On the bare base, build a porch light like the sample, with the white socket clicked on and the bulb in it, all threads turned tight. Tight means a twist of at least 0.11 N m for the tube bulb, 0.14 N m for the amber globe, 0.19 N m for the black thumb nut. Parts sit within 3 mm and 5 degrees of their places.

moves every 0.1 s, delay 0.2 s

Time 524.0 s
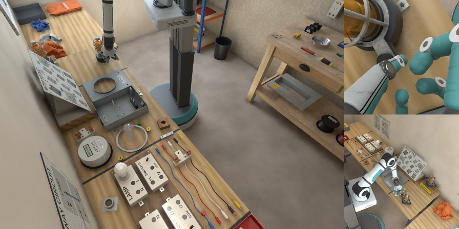C552 R376737579472587541549550429020t500500647i526491609m516521609r484522608l474492608e420586574

R492499496
R488499491
R485499485
R487499479
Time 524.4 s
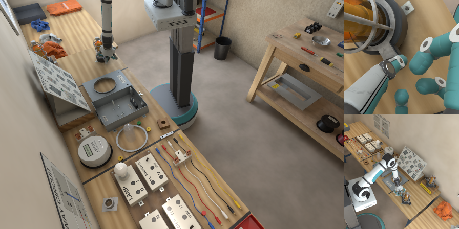C552 R374737580472586542549550429020t500500647i526491609m516521609r484522608l474492608e419587574

R488498475t500501499
R487498477
R485498480
Rt500509496
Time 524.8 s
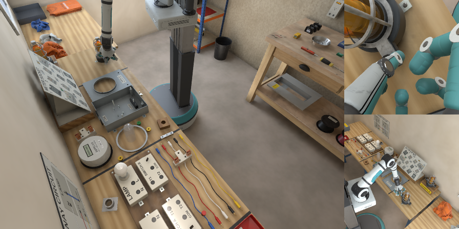C552 R375737578474586544548551429026t500491651i526491609m516521609r484522608l474492608e420589572

Rt500511494
Rt500513494
R483497480t500515493
R483497477t500517491
